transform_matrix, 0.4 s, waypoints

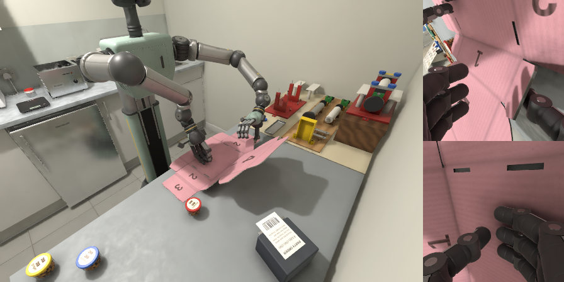R 533 -46 23, 62 -2 -79, -79 3 -62, 5, tips 0 -12 145, 23 10 147, 0 10 146, -23 10 147. L 625 143 74, 21 -85 -49, 40 53 -74, 52, tips 0 36 145, 23 -34 146, 0 -34 147, -23 -34 147. Base. Camera 1010 -502 613, -56 58 -59, 74 68 -4
right matrix: -0.039 -0.785 0.618 0.533 -0.999 0.031 -0.024 -0.046 0.000 -0.618 -0.786 0.023; gripper: 0.005; thumb: 0.000 -0.012 0.145; index: 0.023 0.010 0.147; middle: 0.000 0.010 0.146; ring: -0.023 0.010 0.147
left matrix: -0.891 0.401 0.213 0.625 0.039 0.533 -0.845 0.143 -0.452 -0.745 -0.491 0.074; gripper: 0.052; thumb: 0.000 0.036 0.145; index: 0.023 -0.034 0.146; middle: 0.000 -0.034 0.147; ring: -0.023 -0.034 0.147
base: 0.000 0.000 0.000

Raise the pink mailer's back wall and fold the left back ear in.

right matrix: -0.039 -0.790 0.612 0.532 -0.999 0.029 -0.025 -0.048 0.002 -0.613 -0.790 0.012; gripper: 0.019; index: 0.023 0.024 0.151; middle: 0.000 0.024 0.151; ring: -0.023 0.026 0.152
left matrix: -0.926 0.331 0.180 0.597 0.023 0.526 -0.850 0.113 -0.376 -0.783 -0.495 0.086; gripper: 0.069; thumb: 0.000 0.046 0.144; index: 0.023 -0.040 0.146; middle: 0.000 -0.040 0.147; ring: -0.023 -0.040 0.147
